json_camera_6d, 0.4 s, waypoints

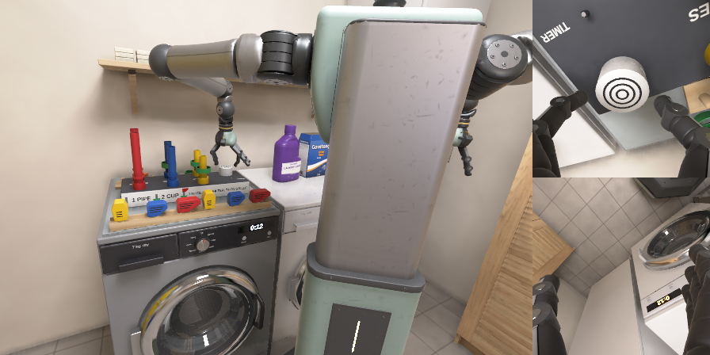R 627 -28 882, -6 95 30, -99 -10 13, 126, tips 0 -75 145, 23 74 147, 0 74 147, -23 74 147. L -179 -67 1124, -6 91 41, -100 -8 4, 68, tips 0 44 145, 23 -101 131, 0 -42 146, -23 -98 134. Base. Camera 409, 6 -95 -30
{"right": {"position": [0.627, -0.028, 0.882], "rotation": [-0.150, 0.286, -0.946, -0.987, -0.101, 0.126], "gripper": 0.126, "thumb": [0.000, -0.075, 0.145], "index": [0.023, 0.074, 0.147], "middle": [0.000, 0.074, 0.147], "ring": [-0.023, 0.074, 0.147]}, "left": {"position": [-0.179, -0.067, 1.124], "rotation": [-0.067, 0.409, -0.910, -0.996, -0.080, 0.037], "gripper": 0.068, "thumb": [0.000, 0.044, 0.145], "index": [0.023, -0.101, 0.131], "middle": [0.000, -0.042, 0.146], "ring": [-0.023, -0.098, 0.134]}, "base": [0.000, 0.000, 0.000]}

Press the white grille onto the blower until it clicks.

{"right": {"position": [0.626, -0.029, 0.882], "rotation": [-0.149, 0.287, -0.946, -0.987, -0.106, 0.123], "gripper": 0.126, "thumb": [0.000, -0.075, 0.145], "index": [0.023, 0.074, 0.147], "middle": [0.000, 0.074, 0.147], "ring": [-0.023, 0.074, 0.147]}, "left": {"position": [-0.179, -0.067, 1.123], "rotation": [-0.067, 0.408, -0.910, -0.996, -0.081, 0.037], "gripper": 0.063, "thumb": [0.000, 0.041, 0.145], "index": [0.023, -0.103, 0.129], "middle": [0.000, -0.038, 0.147], "ring": [-0.023, -0.103, 0.129]}, "base": [0.000, 0.000, 0.000]}
